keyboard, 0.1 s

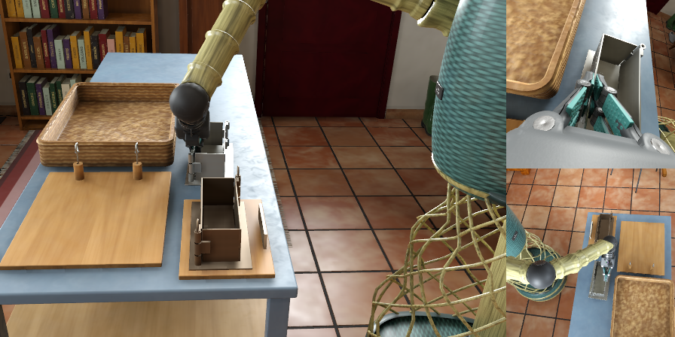R -127 574 1269, -2 72 69, 100 -1 4, 3. Camera 1459, 2 45 89, 100 -4 0

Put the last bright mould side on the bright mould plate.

> d1 s1 x3
